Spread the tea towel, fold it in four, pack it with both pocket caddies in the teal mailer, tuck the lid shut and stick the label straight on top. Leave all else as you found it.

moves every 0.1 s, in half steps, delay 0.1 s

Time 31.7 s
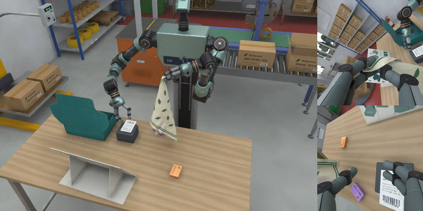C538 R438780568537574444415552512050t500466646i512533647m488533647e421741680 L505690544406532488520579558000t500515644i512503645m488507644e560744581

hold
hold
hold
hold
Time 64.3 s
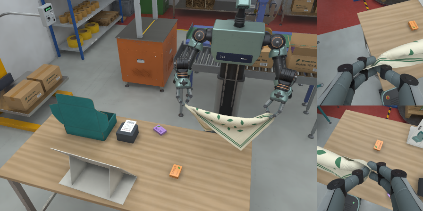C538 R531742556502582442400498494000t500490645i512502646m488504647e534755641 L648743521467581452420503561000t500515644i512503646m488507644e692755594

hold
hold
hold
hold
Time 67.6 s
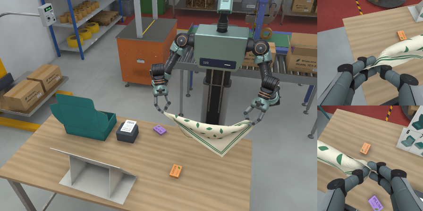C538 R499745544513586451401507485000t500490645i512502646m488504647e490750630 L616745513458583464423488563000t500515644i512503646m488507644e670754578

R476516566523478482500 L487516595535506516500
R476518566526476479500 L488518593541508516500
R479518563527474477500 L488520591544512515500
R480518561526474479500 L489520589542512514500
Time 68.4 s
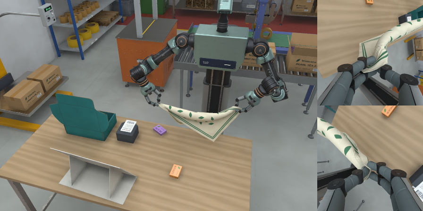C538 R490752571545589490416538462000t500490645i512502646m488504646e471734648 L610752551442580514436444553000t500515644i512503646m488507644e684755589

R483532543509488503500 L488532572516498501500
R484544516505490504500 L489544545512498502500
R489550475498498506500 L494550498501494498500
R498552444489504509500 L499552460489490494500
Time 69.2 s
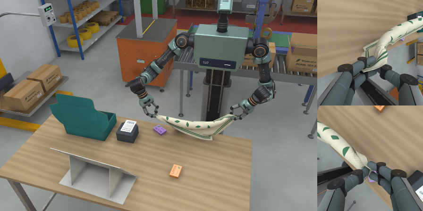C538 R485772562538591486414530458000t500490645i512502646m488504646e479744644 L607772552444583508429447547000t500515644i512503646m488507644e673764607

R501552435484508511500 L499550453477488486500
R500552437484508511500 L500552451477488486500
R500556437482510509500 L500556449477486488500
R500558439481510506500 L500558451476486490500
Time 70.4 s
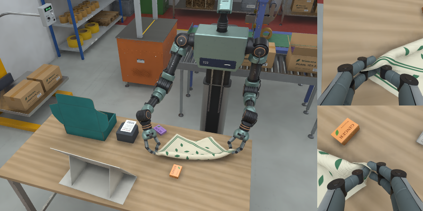C538 R484813521523583450406505466000t500490645i512502646m488504647e504755622 L605812516464584458411484543000t500515644i512503646m488507644e649768617

R501516485 L501518485
R501502498497500501500
hold
hold
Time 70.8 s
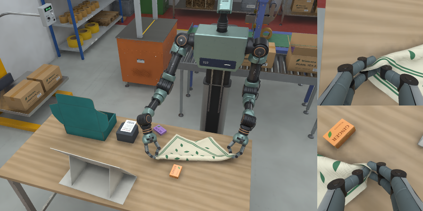C538 R484815518522582447406504466000t500490645i512502646m488504647e505755621 L605815514465583456411485543000t500515644i512503646m488507644e648768617

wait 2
Rt500504497i500502499m500500498
Rt500488500i500518501m500516500
Rt500477500i500526501m500526500
Rt500476501i500525501m500526501
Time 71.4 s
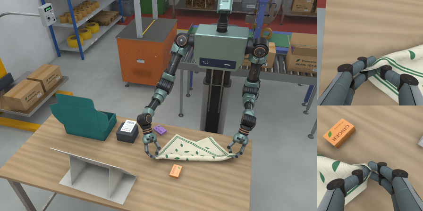C538 R484815518522582447406504466008t500486645i512510646m488511646e505755621 L605815514465583456411485543000t500515644i512503646m488507644e648768617

Ri500518500
Rt500494500
hold
hold
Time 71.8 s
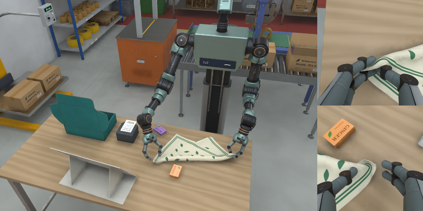C538 R484815518522582447406504466048t500466646i512531647m488532647e505755621 L605815514465583456411485543000t500515644i512503646m488507644e648768617

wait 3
R501496504
R494494517
R489490532
R487486540
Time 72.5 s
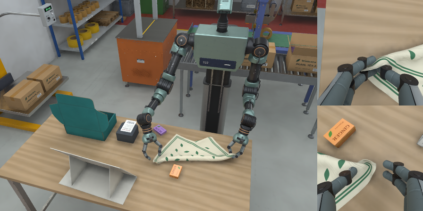C538 R484814520522582447406503466050t500466646i512533647m488533647e504755622 L605815514465583456411485543000t500515644i512503646m488507644e649768617

R486478535
R492456523
R502436511503504499500
R519434513511522493500
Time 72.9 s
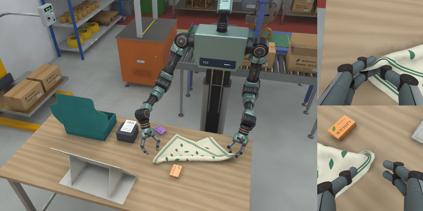C538 R481807527522582447406504467050t500466646i512533647m488533647e500756630 L605815514465583456411485543000t500515644i512503646m488507644e649768617

R534446524523544487500
R546464539534564480500
R550482546540576475500
R552492551541580474500
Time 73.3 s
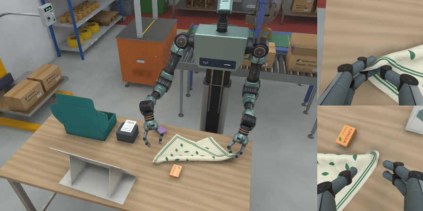C538 R488798533514589457402517504050t500466646i512533647m488533647e506760632 L605815514465583456411485543000t500515644i512503646m488507644e648768617

R557496557539580477500
R566504569537576485500
R575512578533572490500
R576518581529570495500
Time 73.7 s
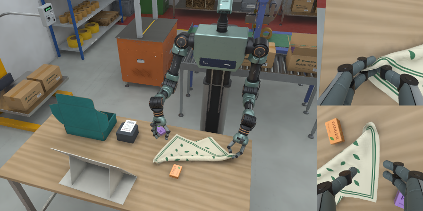C538 R499798544509596475420522557050t500466646i512533647m488533647e515763633 L605815514465583456411485543000t500515644i512503646m488507644e648768617

R577524579526572498500
R569526572525566500500
R559526562523558501500
R545522547516544503500
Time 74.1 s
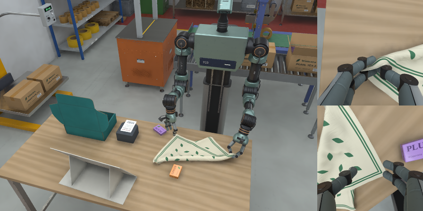C538 R514803561502600492460509591050t500466646i512533647m488533647e536767639 L605815514465583456411485543000t500515644i512503646m488507644e648768617

R531516534510530501500
R515506518506516500500
hold
R499500502
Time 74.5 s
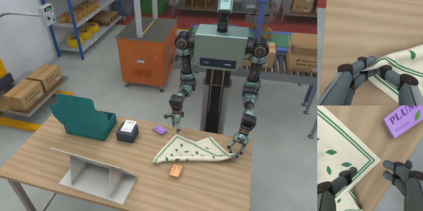C538 R521807569500600500484500599050t500466646i512533647m488533647e547767642 L605815514465583456411485543000t500515644i512503646m488507644e648768617

hold
R501502503500500500500
R502520507499506497500
R502542513497510497500
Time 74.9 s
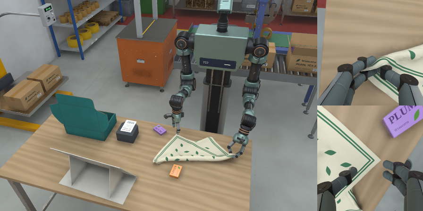C538 R521807569500600501484499599050t500466646i512533647m488533647e547767642 L605815514465583456411485543000t500515644i512503646m488507644e648768617

R503552516497512497500
R502546513498512499500
R501540509
R501532504
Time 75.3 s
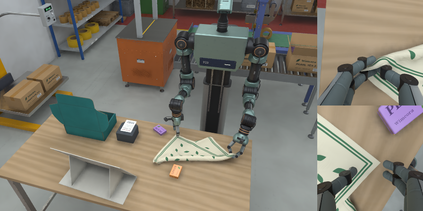C538 R522817572502600499493501600050t500466646i512533647m488533647e546767647 L605815514465583456411485543000t500515644i512503646m488507644e648768617

R501530503499502502500
R502526501501506503500
R502514501501504503500
hold
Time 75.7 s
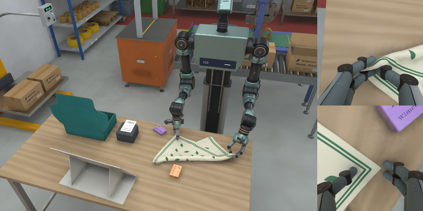C538 R522824572501600500495500600050t500466645i512533646m488533647e546767648 L605815514465583456411485543000t500515644i512503646m488507644e648768617

hold
hold
R500506500t500505500i500495500m500495500
R501506498
R501506496
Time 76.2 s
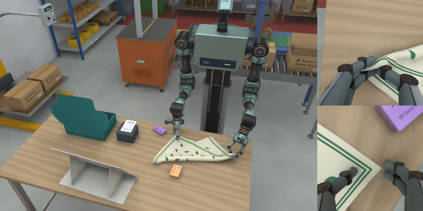C538 R522824572500600500496500600050t500467645i512533646m488534646e546767647 L605815514465583456411485543000t500515644i512503646m488507644e648768616

R501506496t500505500i500495500m500495500
R501506498t500505500i500495500m500495500
R501506498i500495500
R501506498t500504500i500495500m500495500
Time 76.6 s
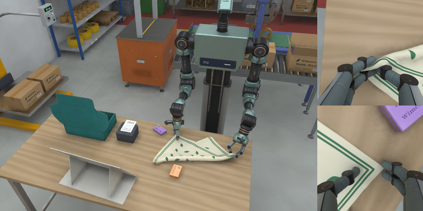C538 R522824570500600500496500600040t500472645i512529646m488530646e546767646 L605815514465583456411485543000t500515644i512503646m488507644e648768616

R501506498t500504500i500495500m500495500
R501506498t500504500i500495500
R501506498t500504500i500495500m500495500
R501506498t500504500i500495500
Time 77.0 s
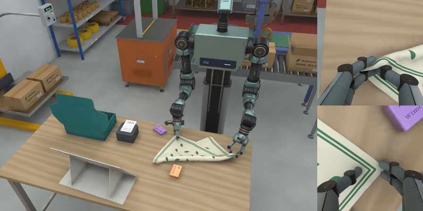C538 R522824569500600500496500600032t500476645i512524646m488527646e546767645 L606815514465583456411485543000t500515644i512503646m488507644e648768616

R501506498t500504500i500495500m500495500
R501506498i500495500
R501506498t500503500i500496500m500496500
R501506498t500503500i500496500m500496500
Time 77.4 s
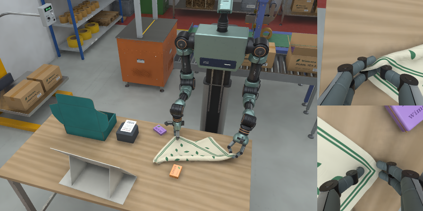C538 R522824568500600500496500600024t500480645i512519646m488524646e546767644 L606815514465583456411485543000t500515644i512503646m488507644e648768616

R501506498t500503501i500496500m500496500
R501506498t500503501i500496500m500496500
R501506498t500503501i500496500m500496500
Rt500503500i500496500m500496500
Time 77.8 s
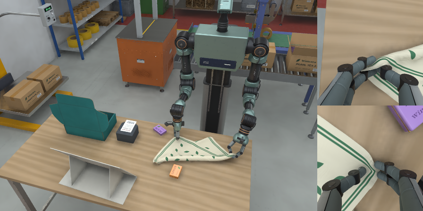C538 R522824567500600499496501600016t500485645i512515646m488520646e546767643 L606815514465583456411485543000t500515644i512503646m488507644e648768616

Rt500503500i500496500m500496500
R501506504t500503500i500496500m500496500
Rt500503501i500496500m500496500
Rt500503501i500496500m500496500
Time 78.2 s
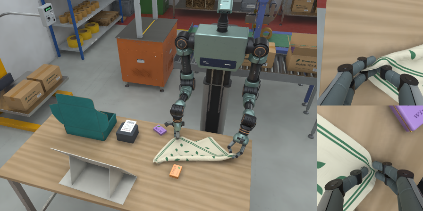C538 R522824567500600499496501600009t500488645i512512646m488516646e546767643 L606815514465583456411485543000t500515644i512503646m488507644e648768616

Rt500503501i500495500m500496500
Ri500495500m500496500
R500504506t500498500i500495500m500496500
R500490506i500495500m500496500
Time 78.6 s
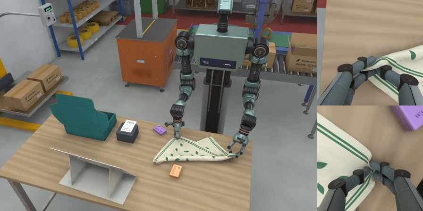C538 R522824566500600499496501600000t500492645i512507647m488512646e546767643 L606815514465583456411485543000t500515644i512503646m488507644e648768616

R500474506i500495500m500496500
R499458502i500495500m500496500
R501452503m500496500
R501458503t500499500m500495500
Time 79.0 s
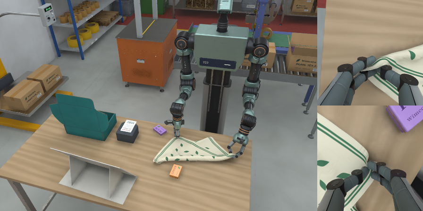C538 R522819567500600500496500600000t500489645i512502647m488508646e546767643 L605815514465583456411485543000t500515644i512503646m488507644e648768617

R501466503m500495500
R500482500m500495500
R500494500t500502499i500502499m500499499
R499498502t500507498i500498498m500497498
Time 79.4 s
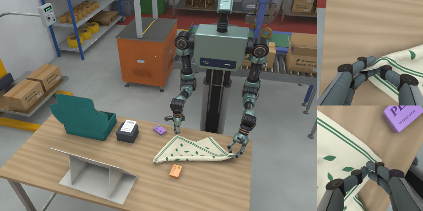C538 R522812567500600500496500600000t500488645i512500647m488502647e547767642 L605815514465583456411485543000t500515644i512503646m488507644e648768617

Rt500511496i500495496m500494496
Rt500510496
Rt500499499i500504499m500504500
Rt500482501i500517501m500522502
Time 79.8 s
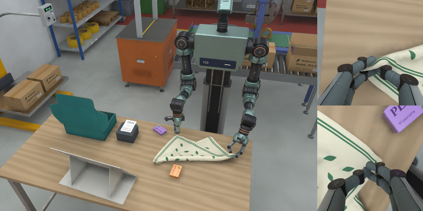C538 R522812567500600500496500600000t500493644i512500645m488501645e547767642 L605815514465583456411485543000t500515644i512503646m488507644e648768617

Rt500476502i500531502m500528502
Rt500473502i500527502m500525501
Ri500522501m500520500
Rt500491500
